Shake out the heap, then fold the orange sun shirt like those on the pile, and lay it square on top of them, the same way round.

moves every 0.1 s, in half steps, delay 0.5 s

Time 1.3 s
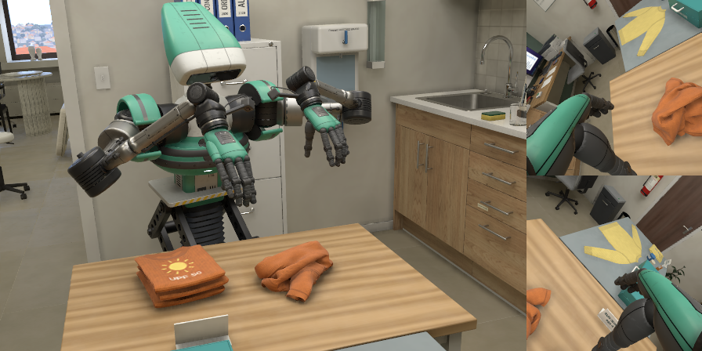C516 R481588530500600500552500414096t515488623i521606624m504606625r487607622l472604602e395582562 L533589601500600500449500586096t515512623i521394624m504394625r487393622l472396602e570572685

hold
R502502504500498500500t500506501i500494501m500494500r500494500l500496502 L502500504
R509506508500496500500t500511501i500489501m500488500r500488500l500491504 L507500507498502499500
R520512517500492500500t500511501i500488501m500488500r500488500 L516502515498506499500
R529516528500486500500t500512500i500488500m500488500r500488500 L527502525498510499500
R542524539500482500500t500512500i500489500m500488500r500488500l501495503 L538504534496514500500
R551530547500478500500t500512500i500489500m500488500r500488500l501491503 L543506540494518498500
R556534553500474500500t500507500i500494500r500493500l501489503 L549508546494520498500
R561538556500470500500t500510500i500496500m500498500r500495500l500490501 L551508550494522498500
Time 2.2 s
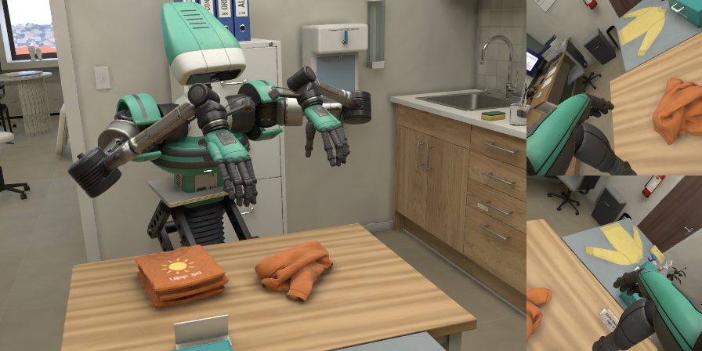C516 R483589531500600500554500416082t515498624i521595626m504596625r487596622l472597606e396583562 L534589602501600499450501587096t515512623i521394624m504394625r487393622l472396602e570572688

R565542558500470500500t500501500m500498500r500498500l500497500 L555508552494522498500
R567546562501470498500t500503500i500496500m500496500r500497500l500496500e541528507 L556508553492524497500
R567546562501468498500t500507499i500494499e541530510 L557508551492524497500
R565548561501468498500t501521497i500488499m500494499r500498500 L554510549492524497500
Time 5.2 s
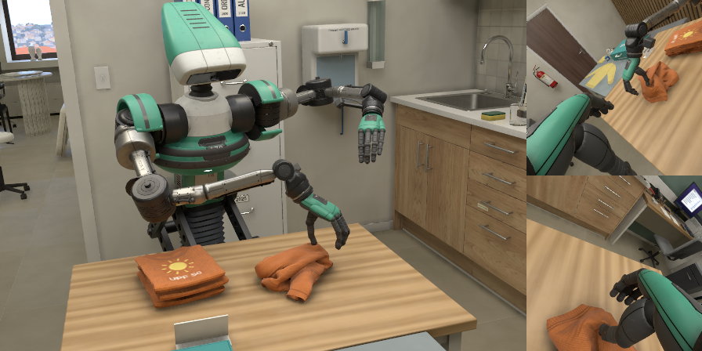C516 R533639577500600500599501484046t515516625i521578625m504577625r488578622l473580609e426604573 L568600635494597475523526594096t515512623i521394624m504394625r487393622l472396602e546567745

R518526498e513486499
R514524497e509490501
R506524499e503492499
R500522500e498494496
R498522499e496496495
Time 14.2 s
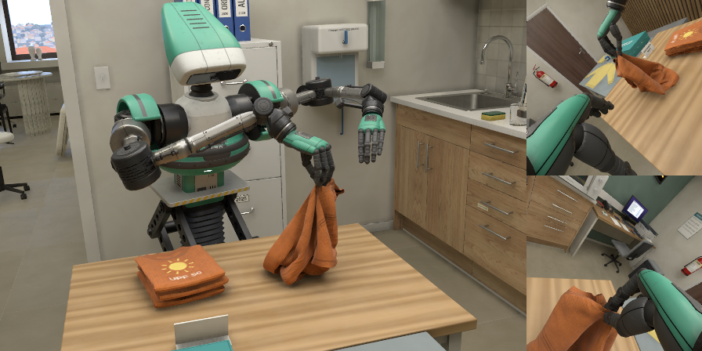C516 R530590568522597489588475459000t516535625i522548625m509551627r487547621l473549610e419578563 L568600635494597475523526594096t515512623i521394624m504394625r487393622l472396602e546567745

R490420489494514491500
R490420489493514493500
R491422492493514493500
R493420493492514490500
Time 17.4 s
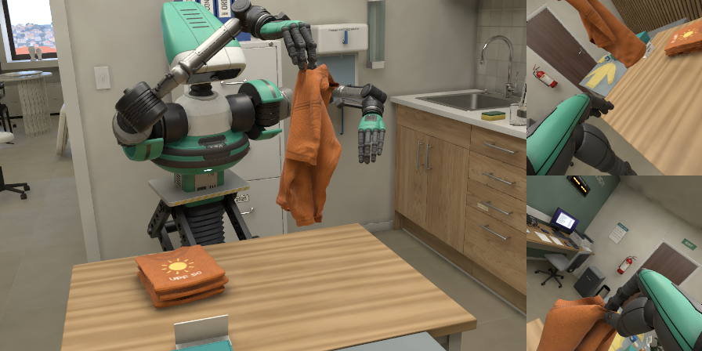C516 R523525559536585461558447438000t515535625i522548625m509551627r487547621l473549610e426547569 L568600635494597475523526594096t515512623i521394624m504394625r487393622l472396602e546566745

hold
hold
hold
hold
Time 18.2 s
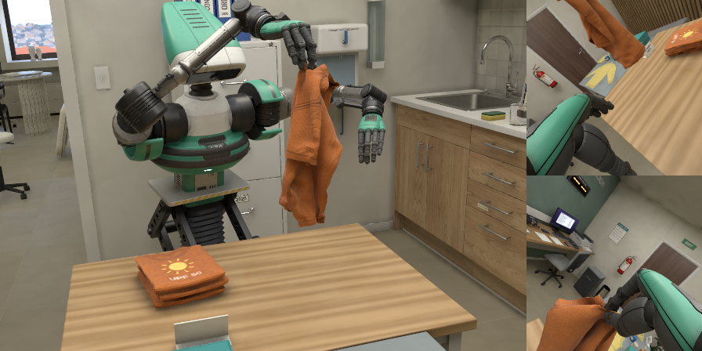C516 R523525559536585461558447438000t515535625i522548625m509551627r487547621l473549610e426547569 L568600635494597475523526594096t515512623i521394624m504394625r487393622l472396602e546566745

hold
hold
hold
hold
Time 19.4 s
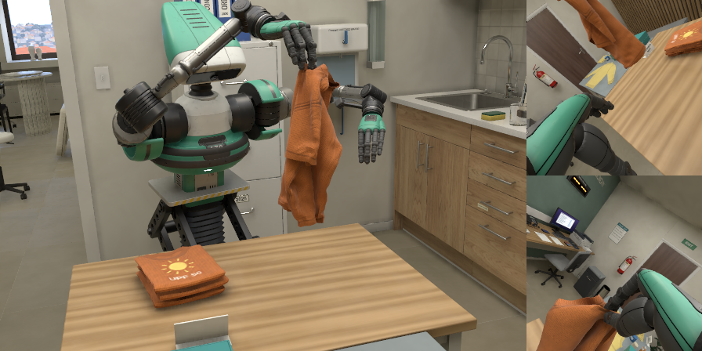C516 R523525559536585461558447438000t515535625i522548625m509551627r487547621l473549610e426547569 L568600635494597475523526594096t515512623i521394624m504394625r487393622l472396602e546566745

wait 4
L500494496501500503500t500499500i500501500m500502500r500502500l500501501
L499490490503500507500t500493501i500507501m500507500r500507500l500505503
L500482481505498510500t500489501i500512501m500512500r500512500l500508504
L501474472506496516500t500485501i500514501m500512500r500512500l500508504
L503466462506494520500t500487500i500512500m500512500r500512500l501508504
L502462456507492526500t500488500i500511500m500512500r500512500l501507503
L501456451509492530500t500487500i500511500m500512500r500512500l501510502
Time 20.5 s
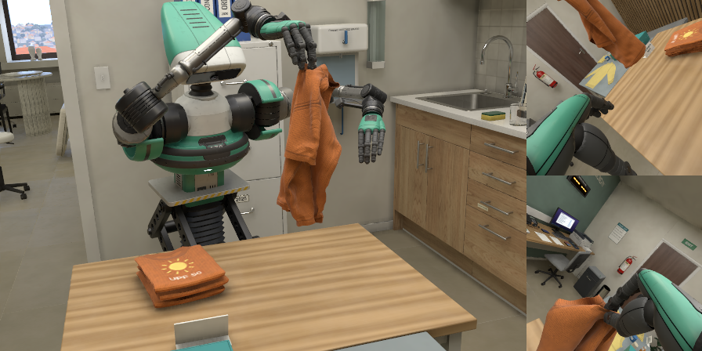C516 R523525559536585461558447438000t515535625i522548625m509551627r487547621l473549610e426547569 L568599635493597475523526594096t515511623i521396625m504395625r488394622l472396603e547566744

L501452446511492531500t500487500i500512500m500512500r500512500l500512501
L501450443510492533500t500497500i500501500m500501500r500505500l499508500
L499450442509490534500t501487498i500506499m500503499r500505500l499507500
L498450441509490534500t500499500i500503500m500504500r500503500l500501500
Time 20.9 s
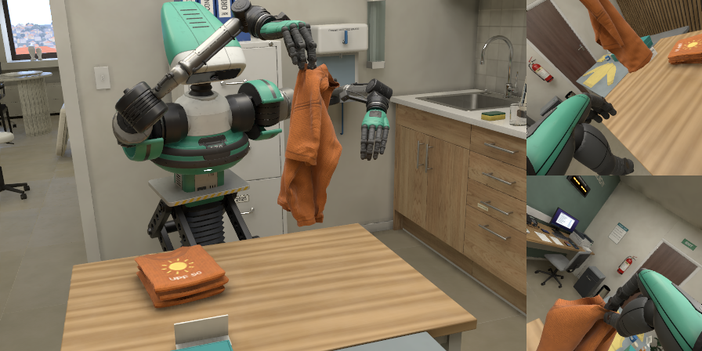C516 R523525559536585461558447438000t515535625i522548625m509551627r487547621l473549610e426547569 L568594629481596479517524596069t515495624i521412626m504410625r488410622l472406608e555567736

L495450442509490534500t500498500m500505500l500503500
L494452444507490533500i500500501m500501500r500502500
L493456448507490533500t500488498i500506499m500502499
L489462455505490529500t499500500i500501500m500502500
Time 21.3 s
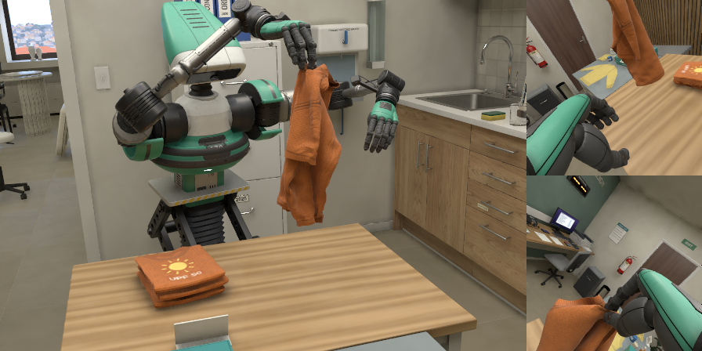C516 R523525559536585461558447438000t515535625i522548625m509551627r487547621l473549610e426547569 L568584618461591484507520598048t515484624i521421626m504420625r488422622l472419609e563569722

L486466460504490527500
L482470462502490523500
L479472463500490522500
L475474462499490523500
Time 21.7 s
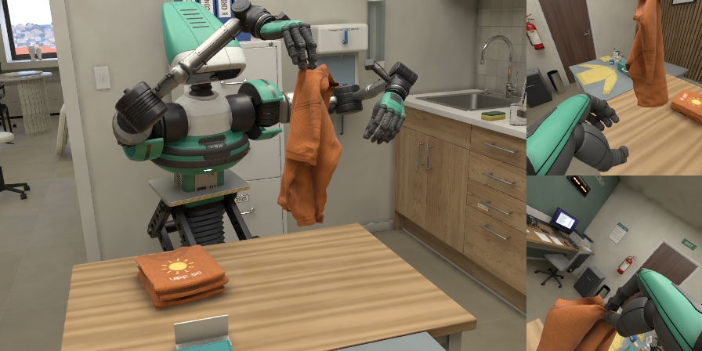C516 R523525559536585461558447438000t515535625i522548625m509551627r487547621l473549610e426547569 L566573607441580486496514599040t515480624i521425626m504424625r488425622l472423609e568570708

L472474463498490525500
L466476461498490525500
L464474460498488525500
L462476459498488525500e503494485
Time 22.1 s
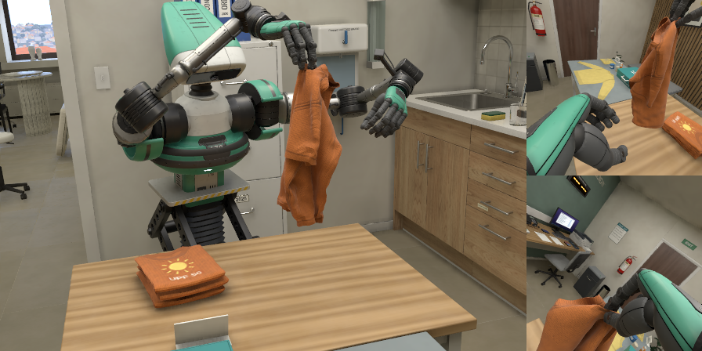C516 R523525559536585461558447438000t515535625i522548625m509551627r487547621l473549610e426547569 L562566598428568484488510599038t514480624i521427626m504426625r488425622l472423609e569571702

L462476459499488523500
L463478462498490522500
L463478464498490522500
L466482468499490521500
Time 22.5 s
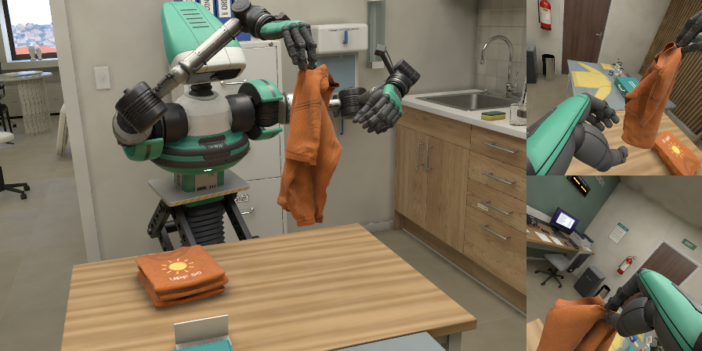C516 R523525559536585461558447438000t515535625i522548625m509551627r487547621l473549610e426547569 L556561590419554479479507598038t514480624i521426626m504426625r488425622l472423609e570571698

L468484472498492518500
L473486475499492513500
L478490479500494512500
L484492485499496509500
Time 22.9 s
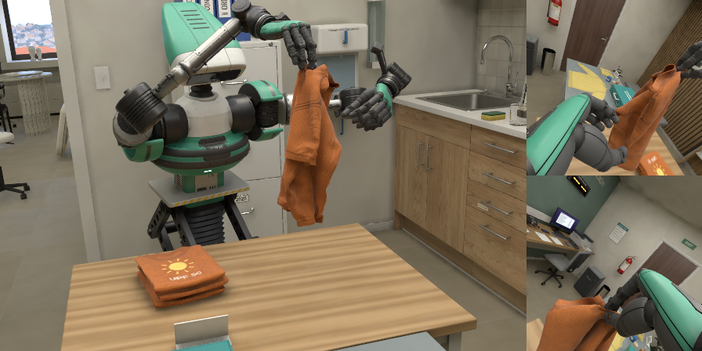C516 R523525559536585461558447438000t515535625i522548625m509551627r487547621l473549610e426547569 L548555581413540472472504596038t514480624i521426626m504426625r488425622l472423609e570571695

L489496491498498506500
L495496497
hold
hold
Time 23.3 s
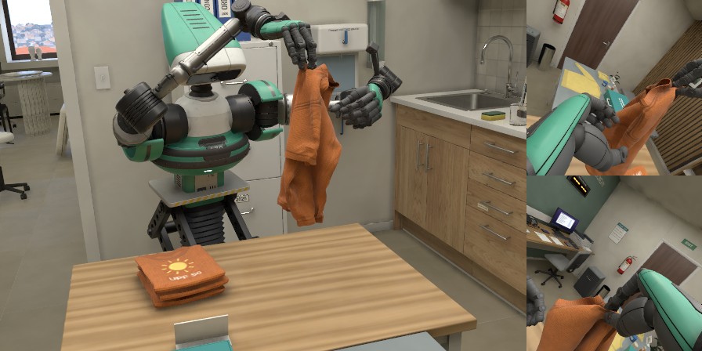C516 R523525559536585461558447438000t515535625i522548625m509551627r487547621l473549610e426547569 L542552576410529467466501594038t514480624i521426626m504426625r488425622l472423609e570571693

hold
L494502498
L489502495
L481506492
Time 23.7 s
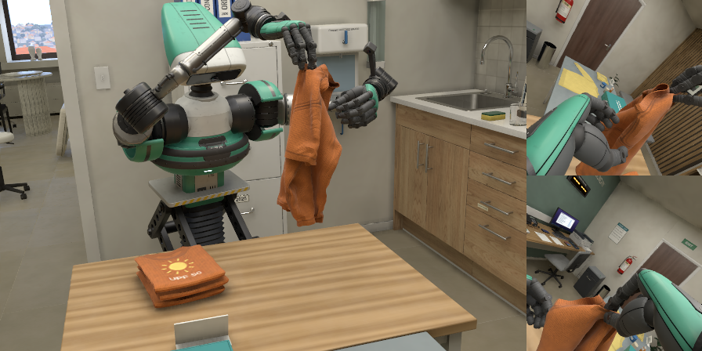C516 R523525559536585461558447438000t515535625i522548625m509551627r487547621l473549610e426547569 L540551574410526466465500593038t514480624i521426626m504426625r488425622l472423609e570571692

L473506490
L467508488
L464508486
L462510485
L462510485
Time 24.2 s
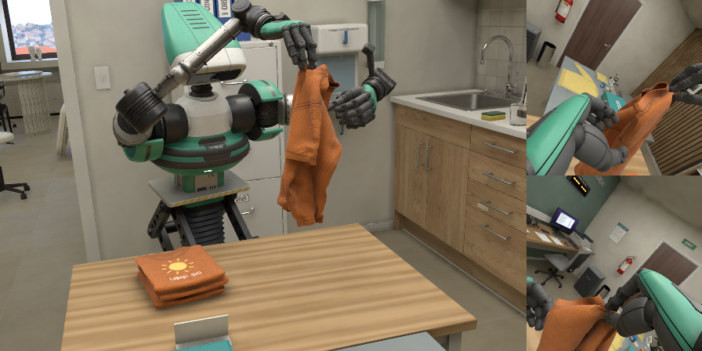C516 R523525559536585461558447438000t515535625i522548625m509551627r487547621l473549610e426547569 L538551573410526466465500594038t514480624i521426626m504426625r488425622l472423609e570571691

L464510486e499492490
L470508488
L477504492
L484504495
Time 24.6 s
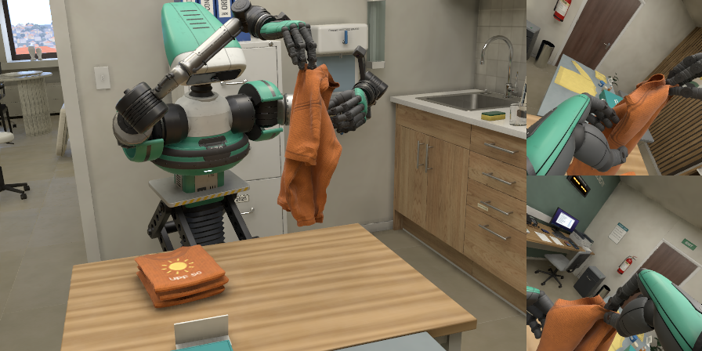C516 R523525559536585461558447438000t515535625i522548625m509551627r487547621l473549610e426547569 L532553570410526466464500593038t514480624i521426626m504426625r488425622l472423609e570572690

L492502497
hold
hold
hold
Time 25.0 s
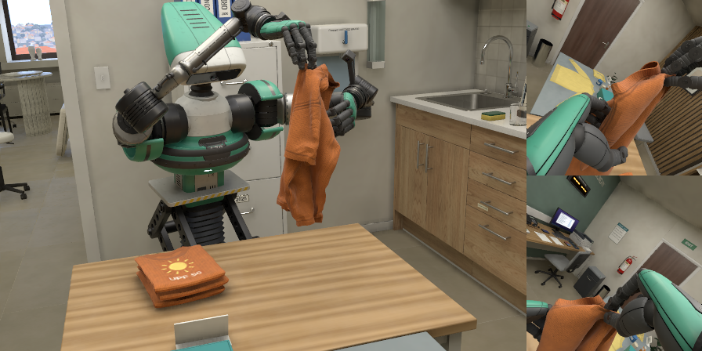C516 R523525559536585461558447438000t515535625i522548625m509551627r487547621l473549610e426547569 L525555567410526466465500594038t514480624i521426626m504426625r488425622l472423609e570571687

hold
hold
hold
hold
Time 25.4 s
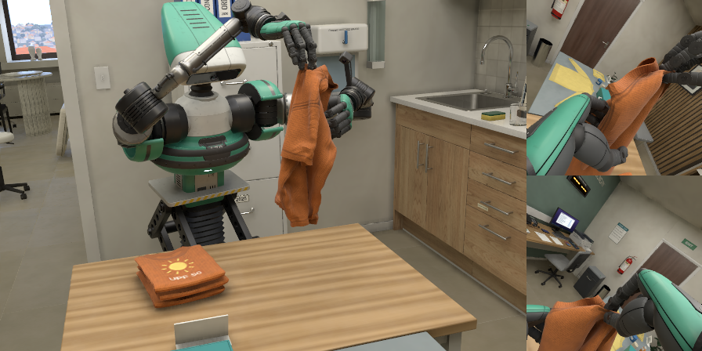C516 R523525559536585461558447438000t515535625i522548625m509551627r487547621l473549610e426547569 L524556567410526466464500593038t514480624i521426626m504426625r488425622l472423609e570571686

hold
hold
hold
hold
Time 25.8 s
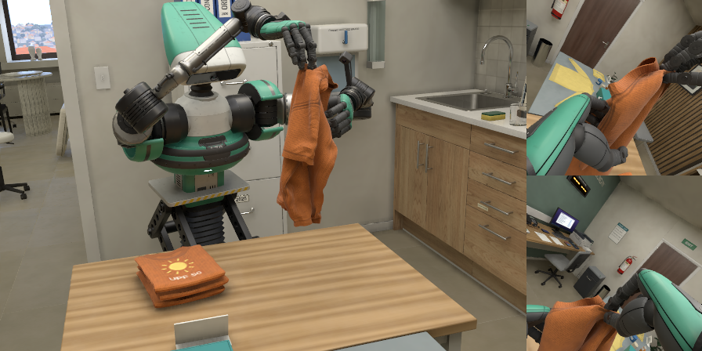C516 R523525559536585461558447438000t515535625i522548625m509551627r487547621l473549610e426547569 L524556567410526466464500593038t514480624i521426626m504426625r488425622l472423609e570571686

hold
hold
hold
hold
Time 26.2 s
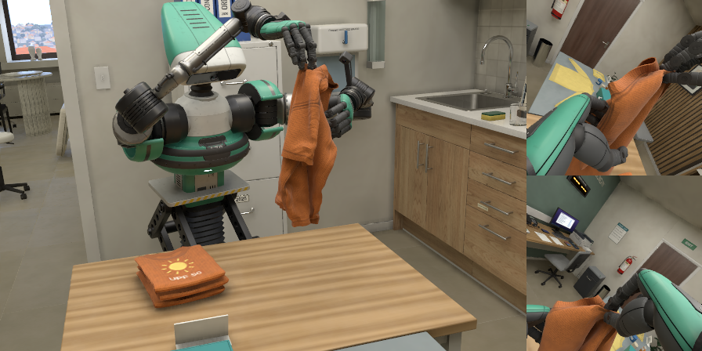C516 R523525559536585461558447438000t515535625i522548625m509551627r487547621l473549610e426547569 L524556567410526466464500593038t514480624i521426626m504426625r488425622l472423609e570571686

hold
L502498501t501496500i500506500m500505500r500505500l500505500
hold
Li500506500m500505500r500505500l500505500
L501500503t500496500i500506500m500505500r500505500l500505500
Li500506500m500505500r500505500l500505500
Lt500496500i500506499m500505500r500505500l500505500
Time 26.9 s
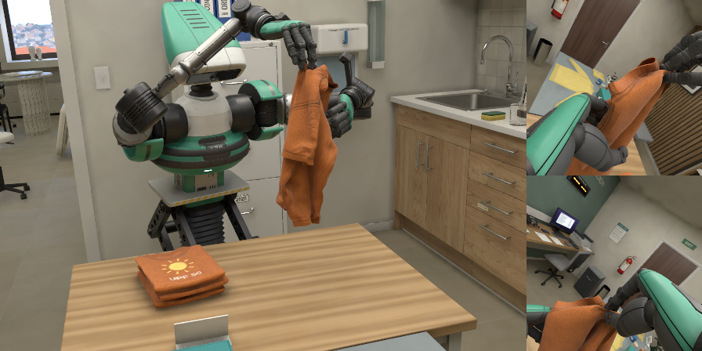C516 R523525559536585461558447438000t515535625i522548625m509551627r487547621l473549610e426547569 L524556567410526466464500593038t514480624i521427626m504426625r488425622l472423609e570571687

Lt500496500i500507499m500505500r500505500l500506500
Lt500496500i500506500m500505500r500505500l500506500
Lt500496500m500505500r500505500l501506500
Lt500496500i500504500m500505500r500505500l501506500
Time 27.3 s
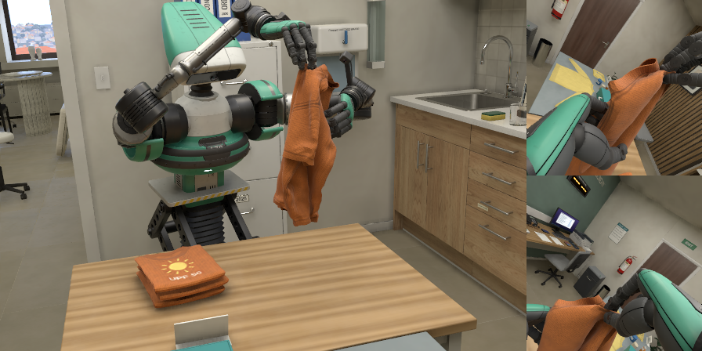C516 R523525559536585461558447438000t515535625i522548625m509551627r487547621l473549610e426547569 L525556567410526466464500593026t515475624i521435626m504433625r488432622l472430609e570571687

Lt500496500i500506500m500505500r500505500l500506500
Lt500496500m500505500r500505500l500506500
Lt500495500i500506499m500505500r500505500l500506500
Lt500495500i500506499m500505500r500505500l500506500
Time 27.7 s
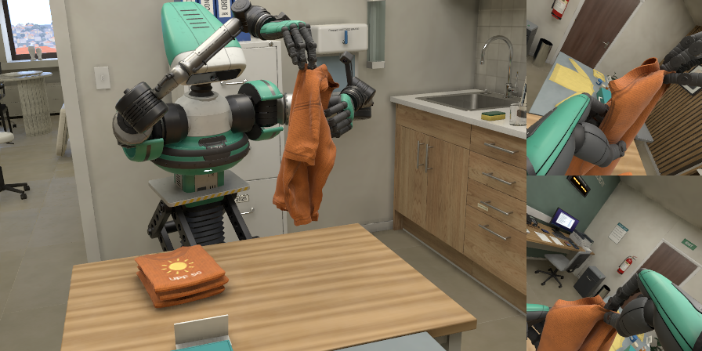C516 R523525559536585461558447438000t515535625i522548625m509551627r487547621l473549610e426547569 L525556567410526466464500593015t515471624i521442625m504440625r488439622l472437609e570571687

Lt500495500m500505500r500506500l500506500
Lt500494500m500505500r500506500
Lt500493500m500505500
Lt500496499i500502499m500502499
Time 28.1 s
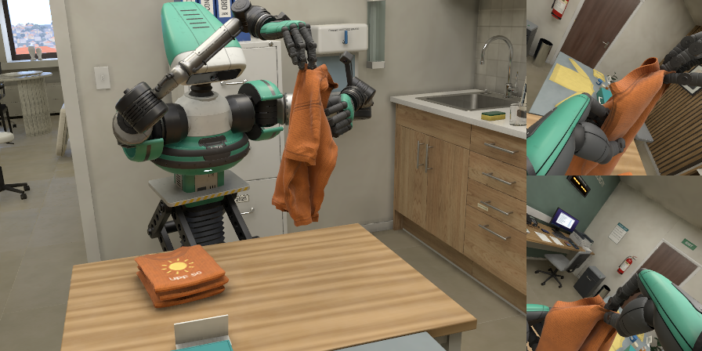C516 R523525559536585461558447438000t515535625i522548625m509551627r487547621l473549610e426547569 L525556567410526466464500593004t515466624i521448626m504446625r488445622l472445610e570571687

Lt501483494i499510496m500506497
Lt503470487i498517493m501509495
Lt504463481i497522490m501512494
hold
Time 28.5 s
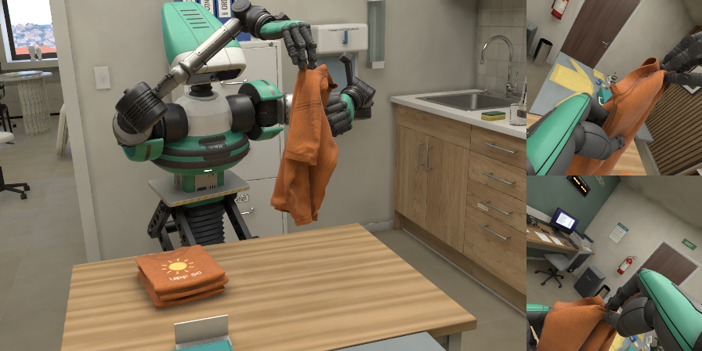C516 R523525559536585461558447438000t515535625i522548625m509551627r487547621l473549610e426547569 L525556567410526466464500593000t515464625i521449626m504450626r488451622l472451610e570571687

hold
hold
hold
hold
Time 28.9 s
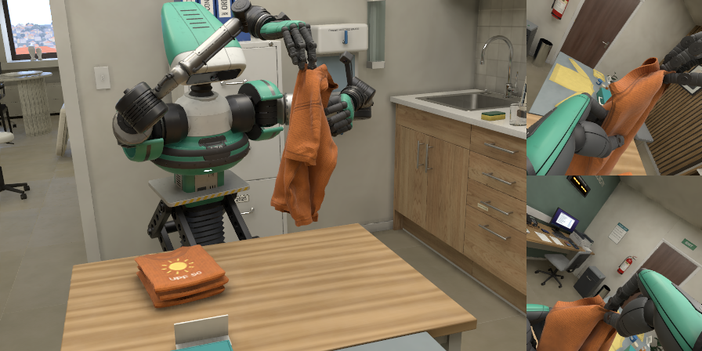C516 R523525559536585461558447438000t515535625i522548625m509551627r487547621l473549610e426547569 L525556567410526466464500593000t514462625i520449626m505452626r488453622l472451610e570571687

hold
hold
hold
hold
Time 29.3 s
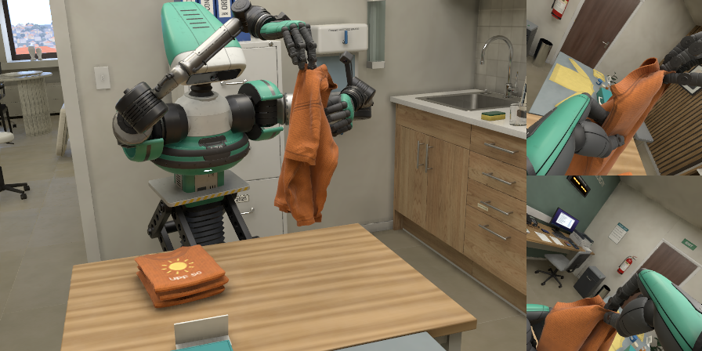C516 R523525559536585461558447438000t515535625i522548625m509551627r487547621l473549610e426547569 L525556567410526466464500593000t515462625i521450626m508452626r488453622l472451610e570571687

hold
hold
hold
hold
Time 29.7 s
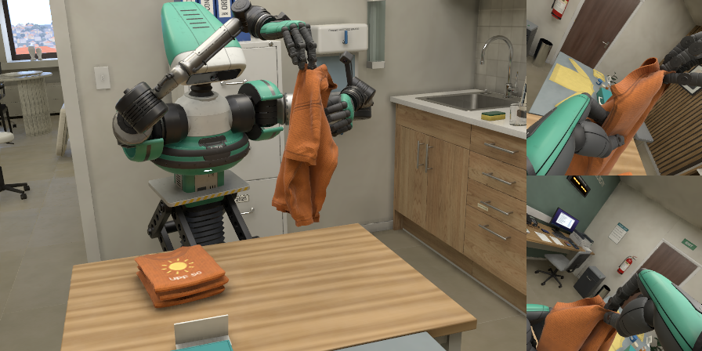C516 R523525559536585461558447438000t515535625i522548625m509551627r487547621l473549610e426547569 L525556567410526466464500593000t515462625i521450626m508452626r488453622l472451610e570571687

hold
hold
R498500499501500498500 L502496501499498497500
R495500497504498498500 L506494502500498496500
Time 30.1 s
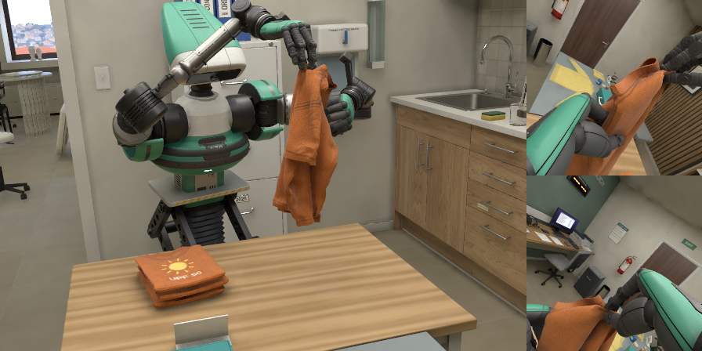C516 R523525559536585461558447438000t515535625i522548625m509551627r487547621l473549610e426547569 L525556567410526466464500593000t515462625i521450626m508452626r488453622l472451610e570571687

R492500495508494495500 L511490505501498491500
R491500492510492495500 L515486507501498487500
R488502490514492493500 L519480508500496481500
R487504487517490492500 L522476510502496478500
R485504486520488491500 L524474511502496475500
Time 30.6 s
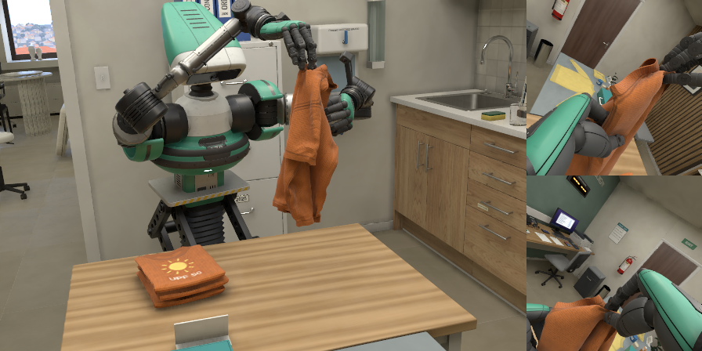C516 R523525559537585462558447438000t515535625i522548625m509551627r487547621l473549610e425547569 L525555567410527465464501593000t515462625i521450626m508452626r488453622l472451610e570570687

R485506486521488490500 L524472511503496473500
R483506486522488488500 L524470511501494472500
R484506487524488489500 L523468508502494471500
R487506487524488489500 L521470509502494471500
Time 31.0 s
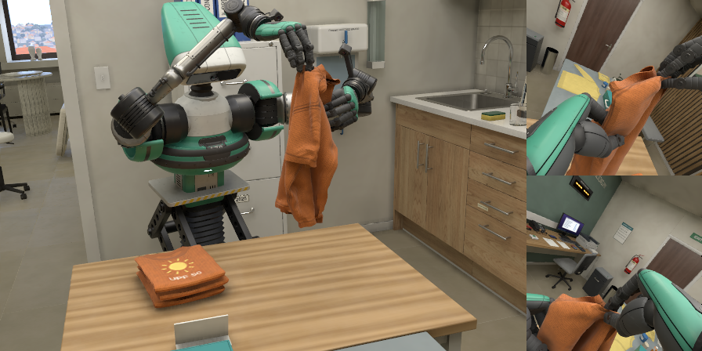C516 R521526557543586473559450437000t515535625i522548625m509551627r487547621l473549610e422551567 L529552569415538463462504592000t515462625i521450626m508452626r488453622l472451610e570567688

R489506488525488487500 L517470506502494471500
R490508489524490489500 L514472504503494473500
R493508493522490488500 L509472501503494473500
R496508495522492488500 L506472499503492473500e492466490
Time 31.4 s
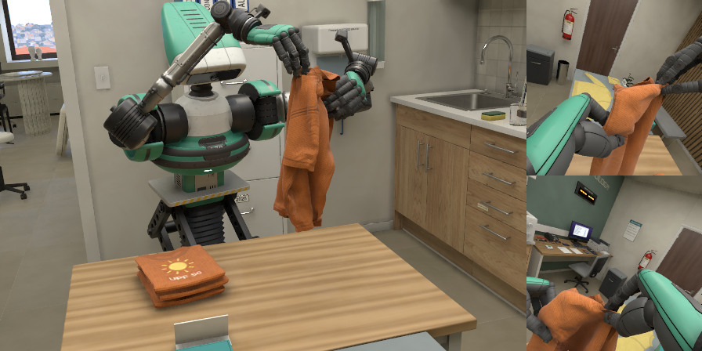C516 R519527555551585490561456434000t515535625i522548625m509551627r487547621l473549610e418556564 L534547571426554461460510591000t515462625i521450626m508452626r488453622l472451610e570562688

R498510496524492489500 L504470498503492473500
R499512497526494489500 L501466498503490473500
R499516497528494487500 L499468497504488472500
R499514497529494485500 L500466496503486469500
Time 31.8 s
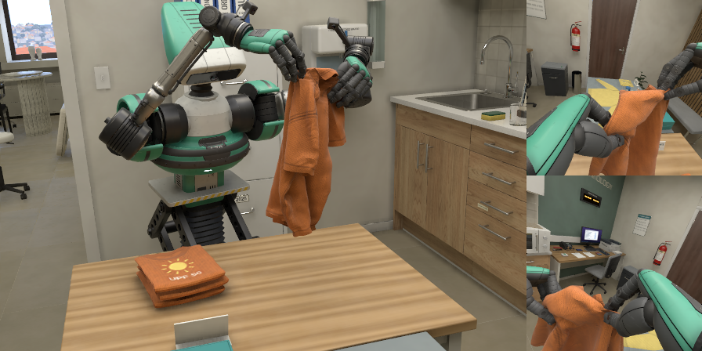C516 R517529553558581508563462432000t515535625i522548625m509551627r487547621l473549610e415562563 L538542572439568459459517589000t515462625i521450626m508452626r488453622l472451610e569557686

R499514497531492485500 L499464494505486467500
R499516497531494485500 L499464494503486469500
R499518497529494485500 L499466494505486470500
R501516498528494487500 L499468497504488472500
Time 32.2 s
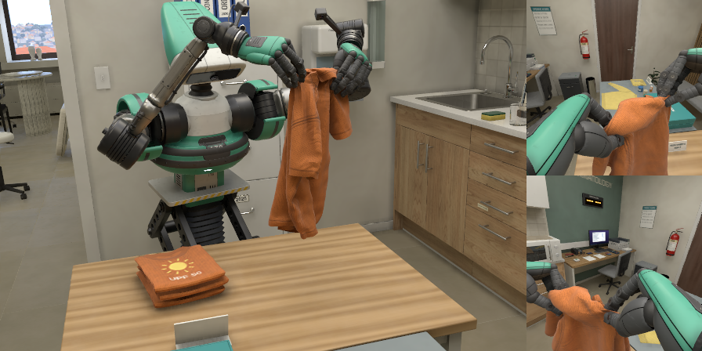C516 R517531553564573525563469429000t515535625i522548625m509551627r487547621l473549610e414568562 L539536571456579457456523587000t515462625i521450626m508452626r488453622l472451610e567550683

R501514498525494487500 L499472497503488473500
R500512500521496490500 L499476497502490478500m498510494
R500510500517498492500 L498480496502490482500
R500508500513498494500e505524503 L499484497501494487500e486478496
